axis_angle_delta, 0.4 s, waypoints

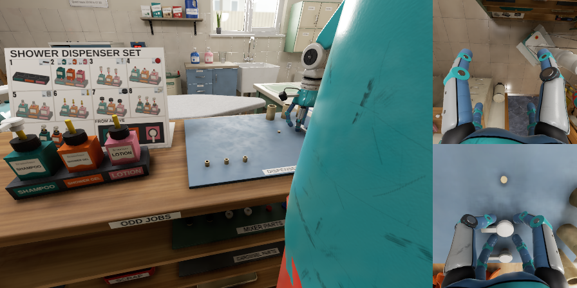R 164 -690 30, 0 0 -100, -5 -100 0, 43, tips 0 -28 123, 28 0 123, 0 28 123, -28 0 123. L 436 285 323, 0 0 -100, 0 -100 0, 126, tips 0 73 123, 73 0 123, 0 -73 123, -73 0 123. Base. Head -58 31. Camera 123 -76 281, 45 -73 -52, -85 -53 0

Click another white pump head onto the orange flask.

right position: 0.0 0.0 0.0; gripper: 3.2; thumb: 0.0 0.5 0.0; index: -0.5 0.0 0.0; middle: 0.0 -0.5 0.0; ring: 0.6 0.0 0.0
left position: 0.0 0.0 0.0
base: 0.0 0.0 0.0
